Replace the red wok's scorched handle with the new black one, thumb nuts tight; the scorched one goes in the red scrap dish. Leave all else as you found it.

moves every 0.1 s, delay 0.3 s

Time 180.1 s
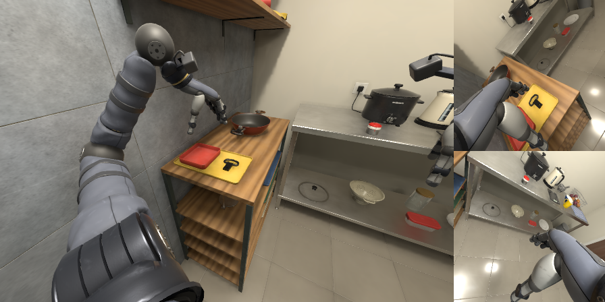C532 R600548311500600500577500564096t515488623i521606624m504606625r487607622l472604602e606531224 L485548360500600500423500436096t515512623i521394624m504394625r487393622l472396602e417561338 E550532

hold
R500497500 L500497500
R500490500e500491500 L500490500e500490500
R500482500e500482500 L500482499e500482500
R500476499e500477500 L500476499e500477500
R500474499e499476500 L500474499e500475500
R500476500e499477500 L500476500e500476500
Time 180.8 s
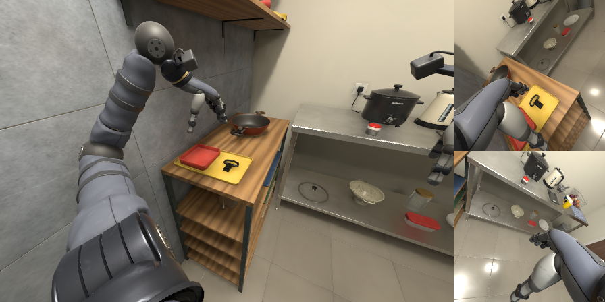C533 R600548311500600500577500564096t515488623i521606624m504606625r487607622l472604602e606531224 L485547360500600500423500436096t515512623i521394624m504394625r487393622l472396602e416560338 E550532

R500480500e500480500 L500480500e500480500
R500486500e502483499 L500486500e500486500
R500494500 L500493500e500494500
hold
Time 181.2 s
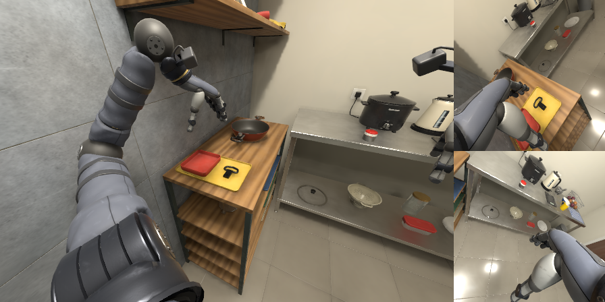C532 R600546311500600500577500564096t515488623i521606624m504606625r487607622l472604602e606530225 L485546360500600500423500436096t515512623i521394624m504394625r487393622l472396602e416559338 E550532

hold
R500499500
hold
hold
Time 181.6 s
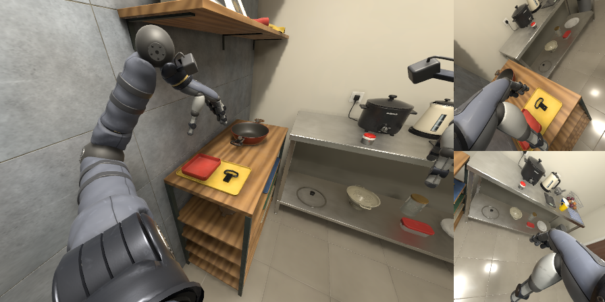C532 R600549311500600500577500564096t515488623i521606624m504606625r487607622l472604602e606531224 L485548360500600500423500436096t515512623i521394624m504394625r487393622l472396602e417561338 E550532

Rr500499500
Ri501500500m501500500r500480501l501492504
Ri502500500m502500500r501448487l503463506
Rr502437457l507439486
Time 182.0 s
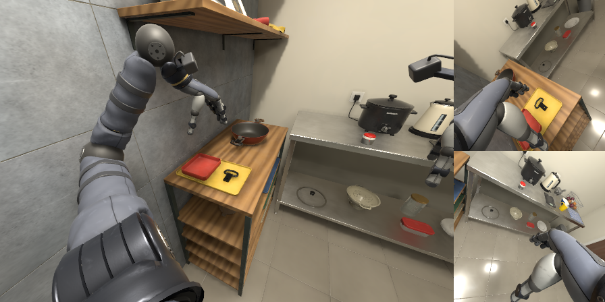C532 R599549311500600500577500564096t515488623i521606624m504606625r487607622l472604602e606531224 L485548360500600500423500436096t515512623i521394624m504394625r487393622l472396602e417561338 E550532

Ri502500500r502456447l507444457
Rr502484459l505472452
Rr501498485l501496470
Rr500500498l500501493
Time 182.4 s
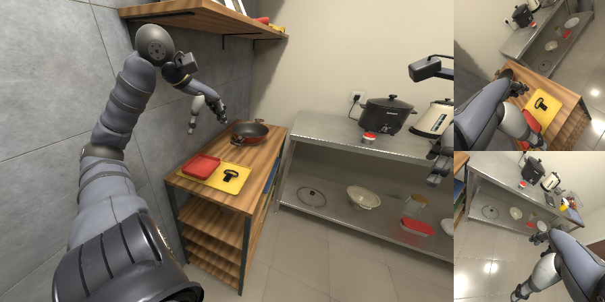C532 R599549311500600500577500564096t515488623i523605624m506606625r489541585l478544591e606531224 L485548360500600500423500436096t515512623i521394624m504394625r487393622l472396602e417561338 E550532

R500502500t500504501i500493501m500496500r500500497l500500497 L500503500
R500515499t500512501i500485501m500488500l500500498 L500516500
R500530499t500511501i500486501 L500531499
R501540500t500513500i500489500m500488500 L501540500
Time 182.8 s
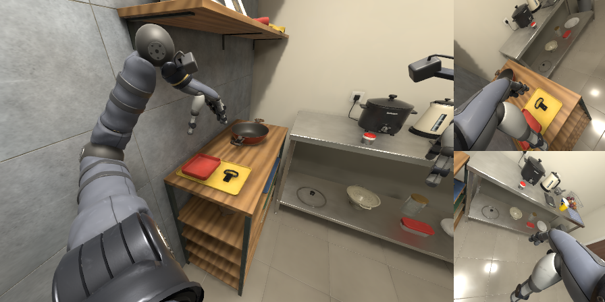C532 R599549311500600500577500564096t515488623i524604625m506606625r490540569l479539562e606531224 L485548360500600500423500436096t515512623i521394624m504394625r487393622l472396602e417562338 E550532

R501542501t500512500i500489500m500488500 L501542500e502541492
R500534500t500513500i500489500m500488500 L500535500e495530488
R500523499t500514500i500489500m501488500 L499525499e494518489
R499512499t500512500i500488500m501488500 L499512499e497508494
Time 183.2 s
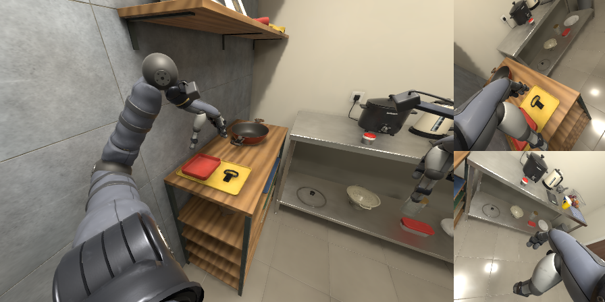C533 R599565311500600500577500564070t515504624i524587626m506590625r490540566l479539559e610539223 L485564360500600500423500436096t515512623i521394624m504394625r487393622l472396602e418578337 E550532

Rt500510500i500495500m500488500 L500503499e499502498
Rt500502500i500495500m500495500
Rt500502500m500496500
Rt500499500
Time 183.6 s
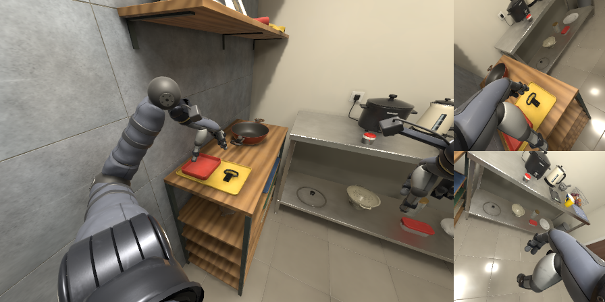C532 R599571311500600500577500564043t515518624i524574626m507577625r490540566l479539559e611543222 L485571360500600500423500436096t515512623i521394624m504394625r487393622l472396602e417583334 E550532

Rt501513498i499493499m500493498r500500498l500500499 B503500500
Rt500501500i500499500m500499500r500500499l501500500 B508500499
Rt501513497i499494498m500494498r500500498l500500499 B515500499
Rt499497501i500503500m500502501r500500501l500500501 B523500498
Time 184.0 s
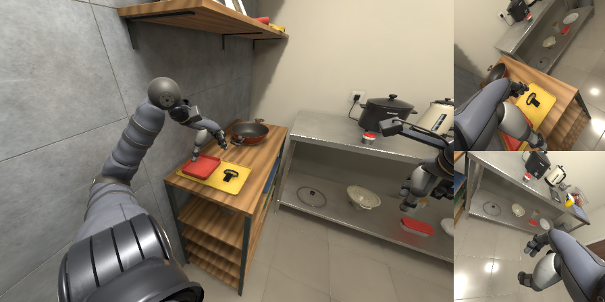C532 R599571311500600500577500564034t515521624i524570626m507571625r490540566l479539559e611543222 L485571360500600500423500436096t515512623i521394624m504394625r487393622l472396602e417583334 E550532

B530500497
Rm500504501 B535500496
B541500496
B547500496
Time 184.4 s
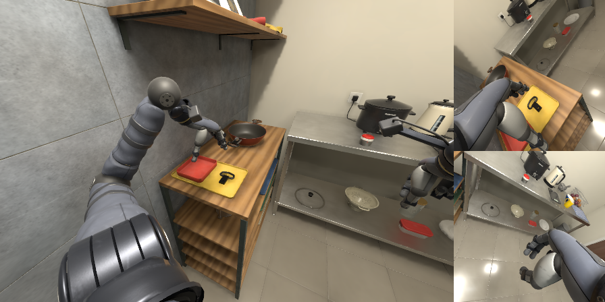C532 R599571311500600500577500564028t515526624i523569625m507569625r490540566l478539559e611543222 L485571360500600500423500436096t515512623i521394624m504394625r487393622l472396602e417583334 E550532

Rt500499500 B552500495
B556500494
B560500494
B564499494
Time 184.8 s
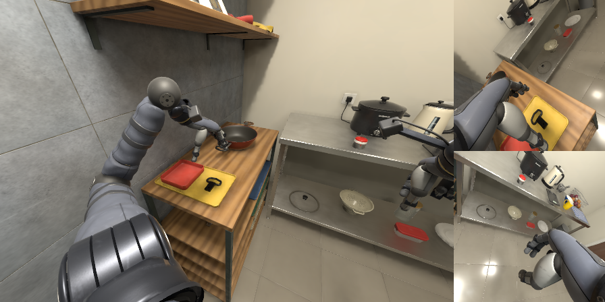C532 R599571311500600500577500564032t515523625i523571625m507571625r490540566l478539560e611543222 L485571360500600500423500436096t515512623i521394624m504394625r487393622l472396602e417583334 E550532

B567499494
B569500495
B570500496
R500500500 B571499493
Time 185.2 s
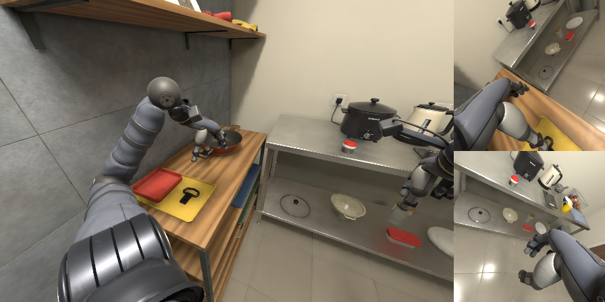C532 R599571311500600500577500564033t515523625i523571625m507571625r490540566l478539560e608543220 L485571360500600500423500436096t515512623i521394624m504394625r487393622l472396602e413583331 E550532

B571499493
B570500495
B569500495
B567499493
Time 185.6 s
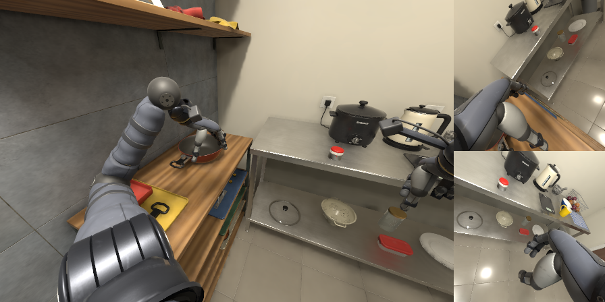C533 R600571311500600500577500564033t515523625i523571625m507571625r490540566l478539560e608543220 L485571360500600500423500436096t515512623i521394624m504394625r487393622l472396602e413583331 E550532

B564499494
B561500496
B557500497
B552500495
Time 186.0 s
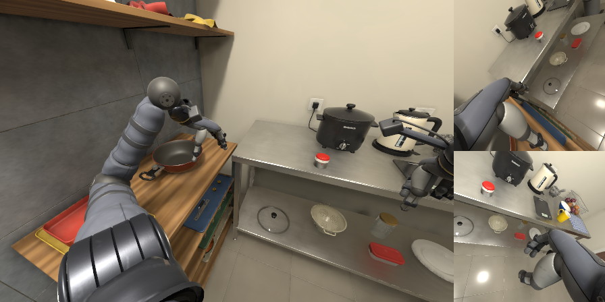C533 R599571311500600500577500564033t515523625i523571625m507571625r490540566l478539560e608543220 L485571360500600500423500436096t515512623i521394624m504394625r487393622l472396602e413583331 E550532

B547500495
B542500496
B537500496
B530500497
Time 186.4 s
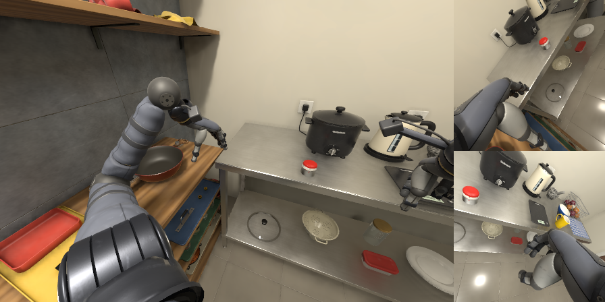C533 R599571311500600500577500564033t515523625i523571625m507571625r490540566l478539560e609543220 L485571360500600500423500436096t515512623i521394624m504394625r487393622l472396602e414583332 E550532

B523500498
B516500498
B510500499
hold
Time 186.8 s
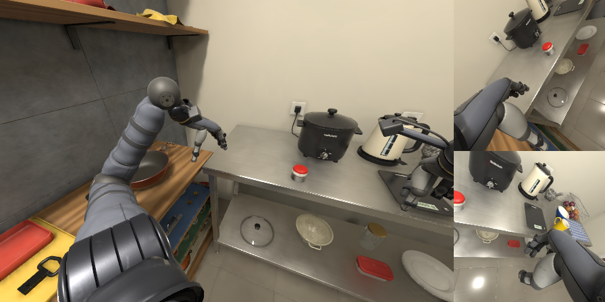C533 R599571311500600500577500564033t515523625i523571625m507571625r490540566l478539560e610543222 L485571360500600500423500436096t515512623i521394624m504394625r487393622l472396602e416583333 E550532

B501500504
B501500509
B502500514
B502500519
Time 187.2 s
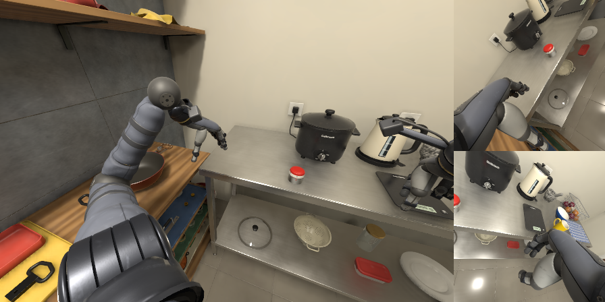C533 R599571311500600500577500564033t515523625i523571625m507571625r490540566l478539560e611543222 L485571360500600500423500436096t515512623i521394624m504394625r487393622l472396602e416583334 E550532

B503500524
R499500500 L499500500 B504500530
B505500534
B506500539
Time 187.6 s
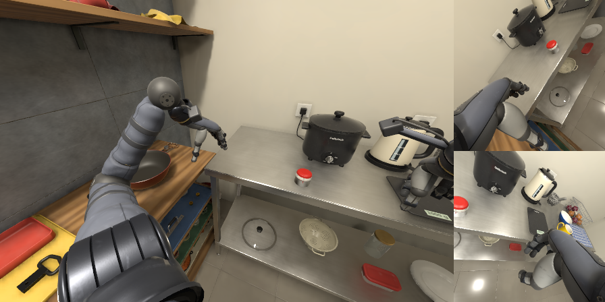C533 R599571311500600500577500564033t515523625i523571625m507571625r490540566l478539560e611543221 L485571360500600500423500436096t515512623i521394624m504394625r487393622l472396602e417583334 E550532

R500500501 B507500543
L500500500 B507500547
L499500500 B507500551
B508500556
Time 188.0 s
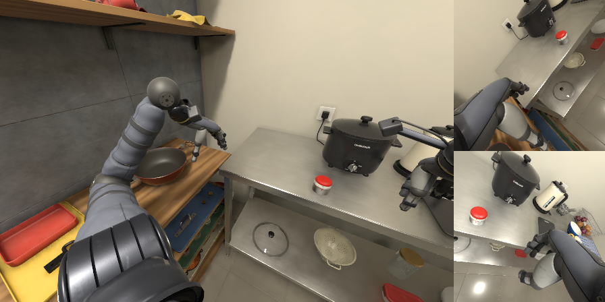C532 R599571311500600500577500564033t515523625i523571625m507571625r490540566l478539560e611543220 L485571360500600500423500436096t515512623i521394624m504394625r487393622l472396602e418583335 E550532

B509500560
B509500563
L500500500 B510500566
R499500500 B510500570
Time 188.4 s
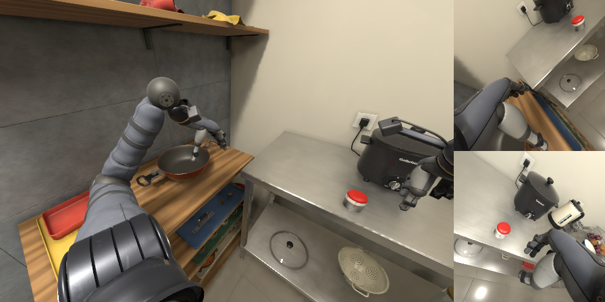C532 R599571311500600500577500564033t515523625i523571625m507571625r490540566l478539560e611543223 L485571360500600500423500436096t515512623i521394624m504394625r487393622l472396602e416584334 E550532

B511501573
B511501576
L499500500 B511501578
B512501580
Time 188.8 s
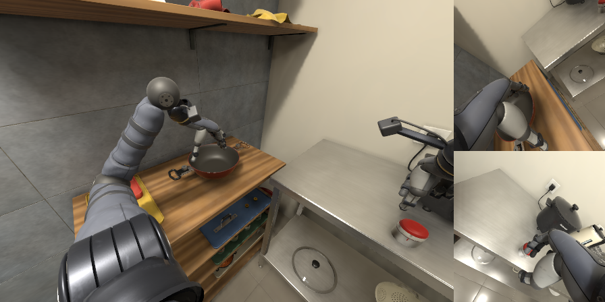C532 R599571311500600500577500564033t515523625i523571625m507571625r490540566l478539560e610543219 L485571360500600500423500436096t515512623i521394624m504394625r487393622l472396602e419584335 E550532

B512501581
B512501583
B512501584
R499499500 B513501585
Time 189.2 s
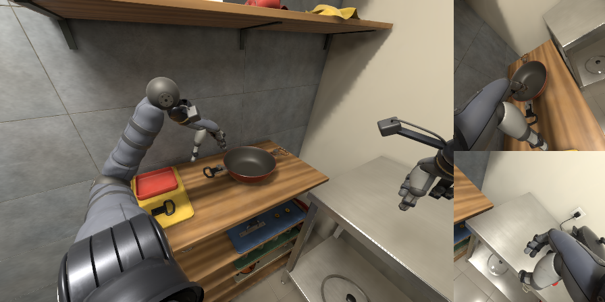C532 R599571311500600500577500564033t515523625i523571625m507571625r490540566l478539560e611543223 L485571360500600500423500436096t515512623i521394624m504394625r487393622l472396602e416584334 E550532

B513501585
B512501586
B512501586
B513501585
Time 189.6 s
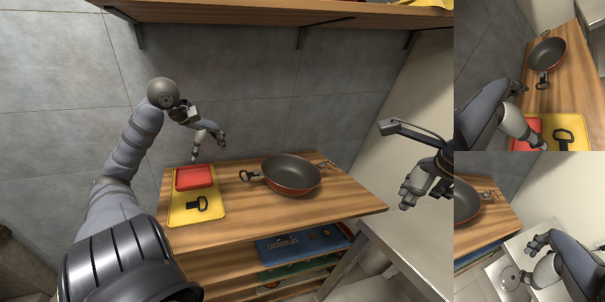C532 R599571311500600500577500564033t515523625i523571625m507571625r490540566l478539560e610543218 L485571360500600500423500436096t515512623i521394624m504394625r487393622l472396602e420584335 E550532

B513501584
B512501583
B511501581
B511501579
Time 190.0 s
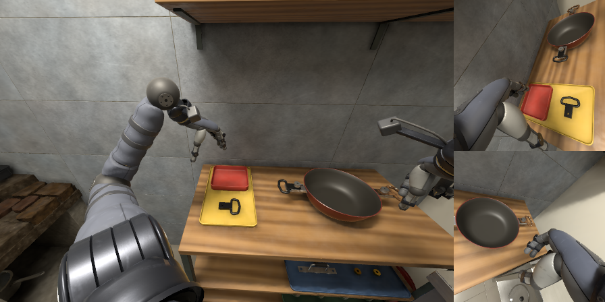C533 R599571311500600500577500564033t515523625i523571625m507571625r490540566l478539560e611543223 L485571360500600500423500436096t515512623i521394624m504394625r487393622l472396602e416584334 E550532

B512501577
B511501575
B511501572
B510501569
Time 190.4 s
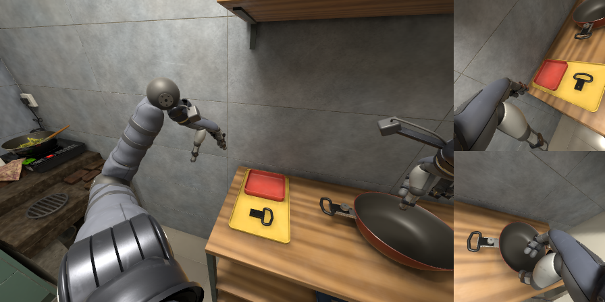C532 R599571311500600500577500564033t515523625i523571625m507571625r490540566l478539560e611543223 L485571360500600500423500436096t515512623i521394624m504394625r487393622l472396602e417584334 E550532

B510501566
B509501563
R500500499 B509501559
B508501555
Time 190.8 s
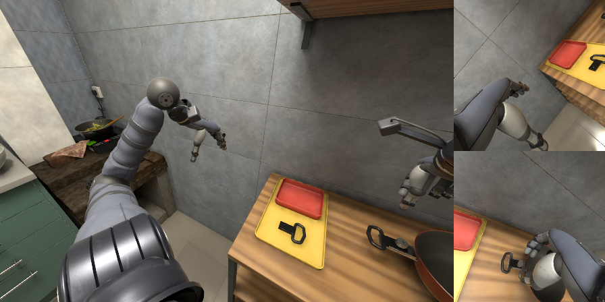C533 R599571311500600500577500564033t515523625i523571625m507571625r490540566l478539560e611543223 L485571360500600500423500436096t515512623i521394624m504394625r487393622l472396602e416584333 E550532

R501500499 B507501550
L501500499 B507501546
B506501542
B505501538
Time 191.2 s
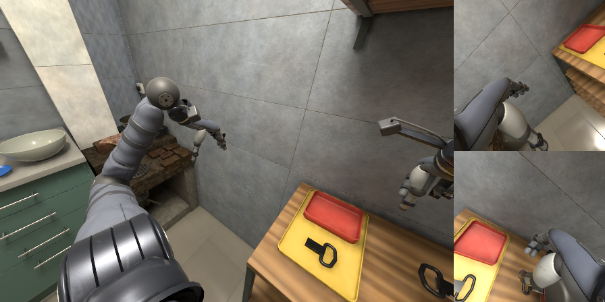C533 R599571311500600500577500564033t515523625i523571625m507571625r490540566l478539560e610543220 L485571360500600500423500436096t515512623i521394624m504394625r487393622l472396602e418584335 E550532

B505501533
L500499500 B504501528
B503501523
R501500499 B503501519
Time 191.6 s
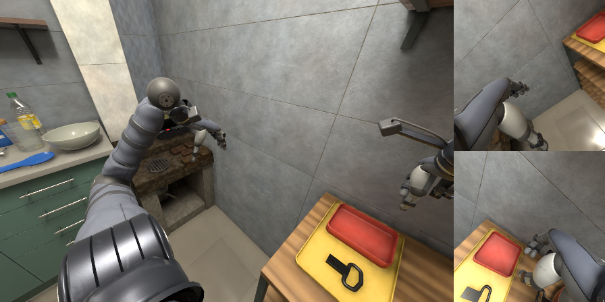C533 R599571311500600500577500564033t515523625i523571625m507571625r490540566l478539560e611543222 L485571360500600500423500436096t515512623i521394624m504394625r487393622l472396602e417584334 E550532

B502501514
R501500499 L501500499 B501501508
L501500499
hold
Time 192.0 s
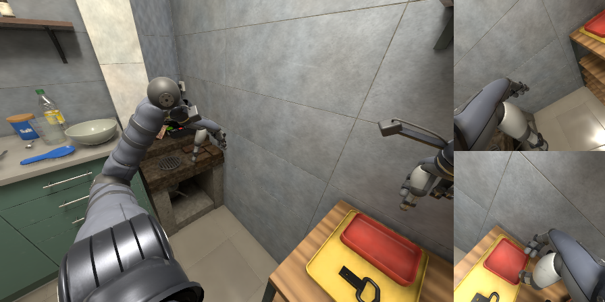C532 R599571311500600500577500564033t515523625i523571625m507571625r490540566l478539560e611543222 L485571360500600500423500436096t515512623i521394624m504394625r487393622l472396602e417584334 E550532

hold
hold
hold
B500500500 E493501
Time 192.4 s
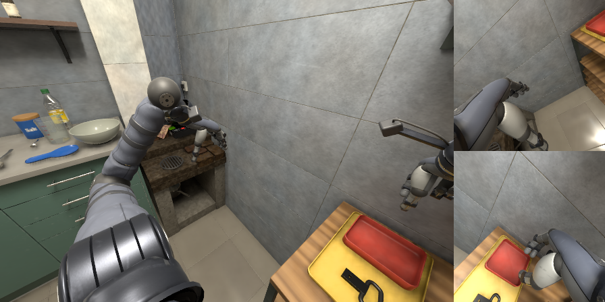C532 R599571311500600500577500564033t515523625i523571625m507571625r490540566l478539560e611543222 L485571360500600500423500436096t515512623i521394624m504394625r487393622l472396602e416584334 E550532

E474502
E445505
E413508
E385511
E364513
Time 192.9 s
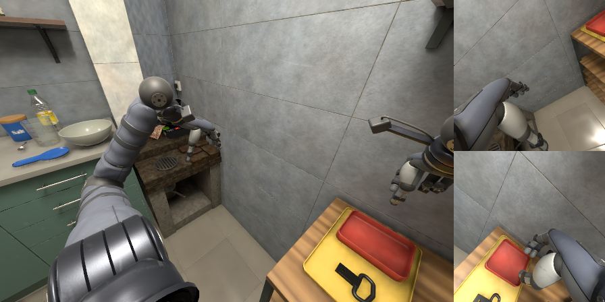C533 R594571317500600500573500568033t515523625i523571625m507571625r490540566l478539560e611543229 L477571359500600500427500432096t515512623i521394624m504394625r487393622l472396602e410583329 E547532

E351514
E349514
E357513
E375511
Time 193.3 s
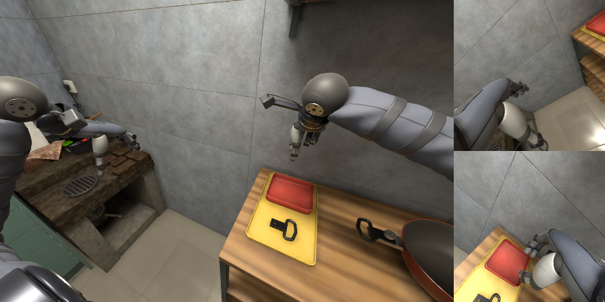C536 R528569355500600500523500597033t515523625i523571625m507571625r490540566l478539560e591541291 L407570325500600500477500403096t515512623i521394624m504394625r487393622l472396602e368582263 E513535

E401509
E434506
hold
hold
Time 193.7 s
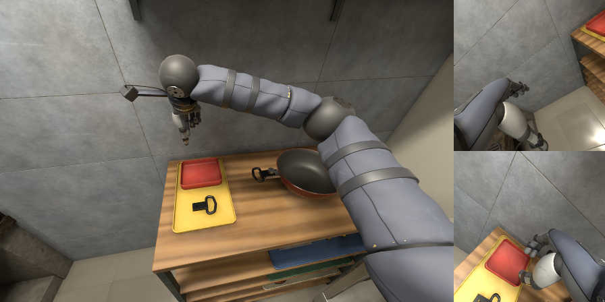C539 R453568351500600500466500594033t515523625i523571625m507571625r490540566l478539560e541540331 L368568260500600500534500406096t515512623i521394624m504394625r487393622l472396602e370581186 E480538

hold
hold
hold
hold
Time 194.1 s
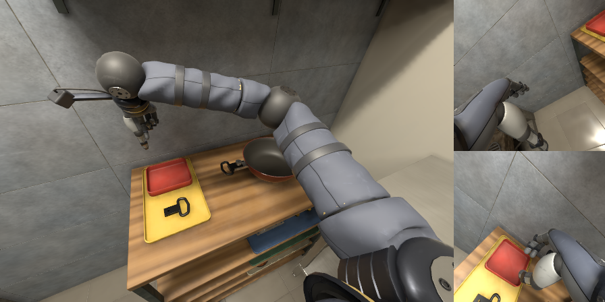C540 R439568344500600500455500589033t515523625i523571625m507571625r490540566l478539560e528540336 L365568244500600500545500411096t515512623i521394624m504394625r487393622l472396602e376581171 E473539

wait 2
R501502500498500501500
R501504499496501503500
R502507498493502504500
R503509498489503506500e511508504
R504511497486504508500e514508504
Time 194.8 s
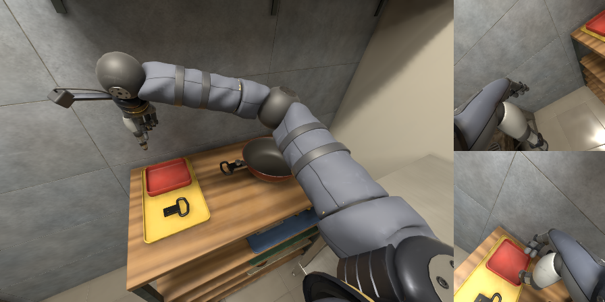C540 R439569344498600497455502589033t515523625i523571625m507571625r490540566l478539560e529541336 L365568244500600500545500411096t515512623i521394624m504394625r487393622l472396602e376581171 E473539

R505512496483506509500e518514505
R505512494480507511500e519517505
R506511494477509513500e524519505
R508510494473511513500e527521503
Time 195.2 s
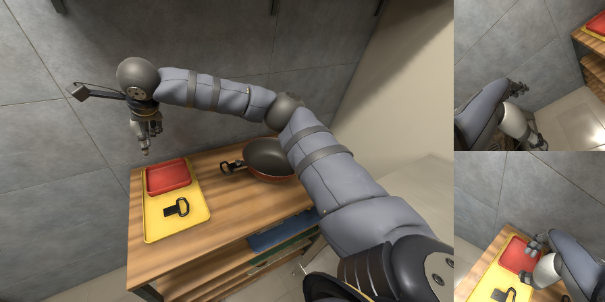C540 R440574342486596477460516590033t515523625i523571625m507571625r490540566l478539560e534546338 L365568244500600500545500411096t515512623i521394624m504394625r487393622l472396602e376581171 E473539

R510508494470513514500e530522503
R512504496468516515500e534523501
R514499498466518516500e537521498
R517497501462520515500e539526495
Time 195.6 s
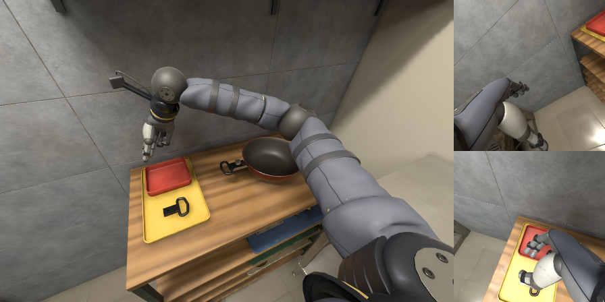C540 R442577338461575447469544584033t515523625i523571625m507571625r490540566l478539560e546554340 L365568244500600500545500411096t515512623i521394624m504394625r487393622l472396602e376580171 E473539

R520491507459522516500e543524491
R524490513457524515500e544522488
R529486520455526515500e546519484
R534485526453527515500e548516480
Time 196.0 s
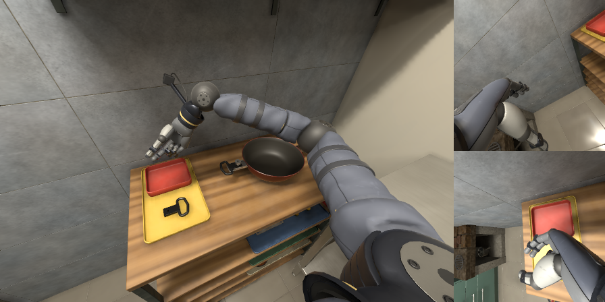C540 R447574337433534434476575562033t515523625i523571625m507571625r490540566l478539560e559562339 L365568244500600500545500411096t515512623i521394624m504394625r487393622l472396602e376580171 E473539

R541485533451529514500
R547488538450530514500
R553491542449530514500
R559496545448530515500
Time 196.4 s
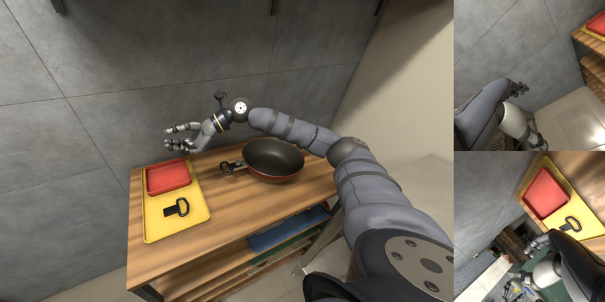C540 R459566348409476465471595510033t515523625i523571625m507571625r490540566l478539560e579571332 L365568244500600500545500411096t515512623i521394624m504394625r487393622l472396602e376581171 E473539

R564501545448531515500
R569506542448532516500
R573510538449534517500
R574514532451534517500
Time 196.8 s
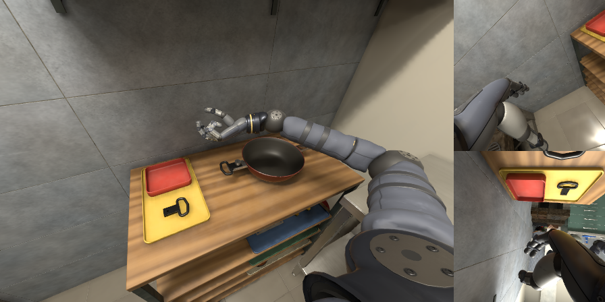C540 R485562370418457538444572460033t515523625i523571625m507571625r490540566l478539560e600572318 L365568244500600500545500411096t515512623i521394624m504394625r487393622l472396602e376581171 E473539

R573517524453535517500
R571520516454537518500
R568521507457538518500
R564521498461539517500
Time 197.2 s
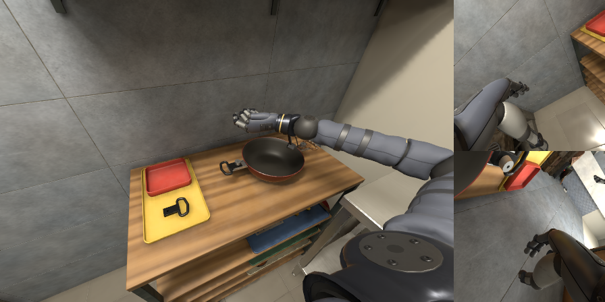C540 R523570389468501595406513468033t515523625i523571625m507571625r490540566l478539560e618556298 L365568244500600500545500411096t515512623i521394624m504394625r487393622l472396602e375581171 E473539

R559519490464541516500e495444480
R555518484466544516500e487442486
R550516482470547517500e483450492
R545512483476550517500e481459498
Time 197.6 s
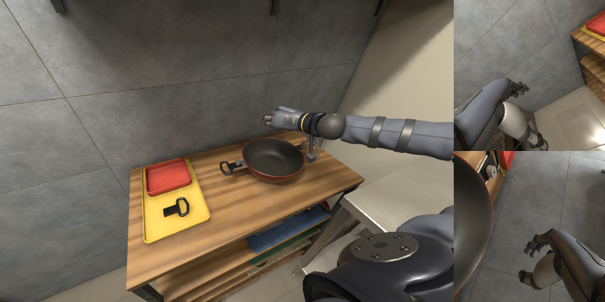C540 R551580390510550586403485520033t515523625i523571625m507571625r490540566l478539560e621540289 L365568244500600500545500411096t515512623i521394624m504394625r487393622l472396602e375581171 E473539

R539507484482550516500e479465503
R533504483487549515500e478471506
R526501483491548513500e478475508
R519499483494545511500e479479510
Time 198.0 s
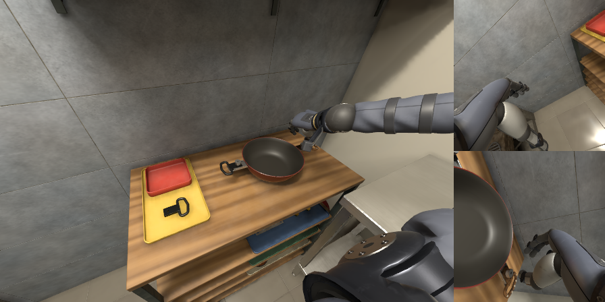C540 R575588379539587531456488589033t515523625i523571625m507571625r490540566l478539560e612514285 L365568244500600500545500411096t515512623i521394624m504394625r487393622l472396602e376581171 E473539

R513497484497542509500e480483510
R507496485499539508500e481486510
R502495488501536508500e482489510
R498495491503532507500e484491510
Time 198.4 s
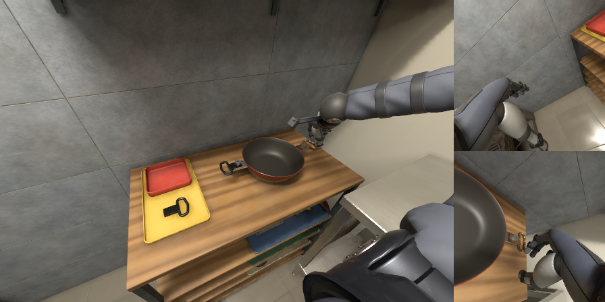C540 R584588370532595497525495597033t515523625i523571625m507571625r490540566l478539560e603505289 L365568244500600500545500411096t515512623i521394624m504394625r487393622l472396602e376581171 E473539

R495495493505529506500e487493509
R493495495506526506500e489495508
R493495497506523506500e490496507
R493496498505521505500e491498507
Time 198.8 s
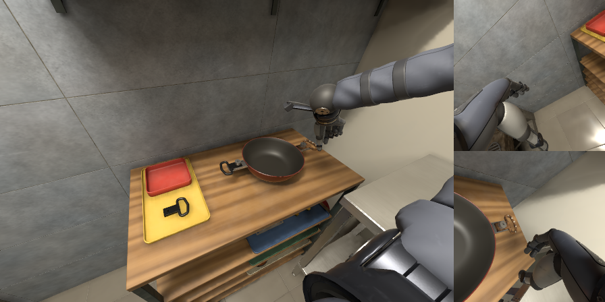C540 R583587365517598489569497572033t515523625i523571625m507571625r490540566l478539560e596500293 L365568244500600500545500411096t515512623i521394624m504394625r487393622l472396602e376581171 E473539

R493496499505519504500
R493496499505516504500
R493497499504514503500
R494498498503512503500
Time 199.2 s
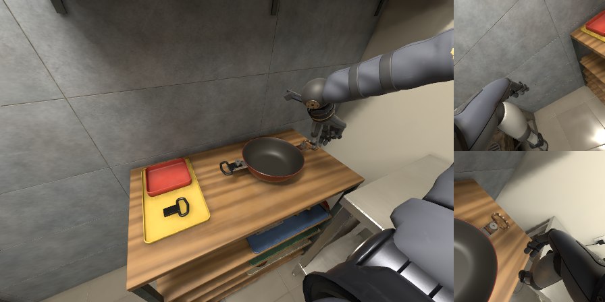C540 R579585364507599493588497548033t515523625i523571625m507571625r490540566l478539560e593499295 L365568244500600500545500411096t515512623i521394624m504394625r487393622l472396602e376581171 E473539

R496498499502509502500
R497498499502507501500
R497499499502505501500
R498499500501503501500
